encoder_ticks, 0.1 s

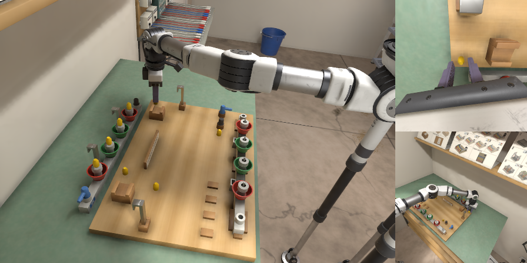R joints -3 90 101 50 82 82 119, 871 -252 55, 0 0 -100, -25 97 0, 31. Torso joints 653. Base. Camera 638 628 652, 5 -77 -64, -99 -14 9
2018,3074,3203,2615,2986,2977,3400,31,653,0,0,2048

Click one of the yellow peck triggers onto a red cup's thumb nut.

2021,3060,3209,2608,2992,2964,3402,31,654,0,0,2048
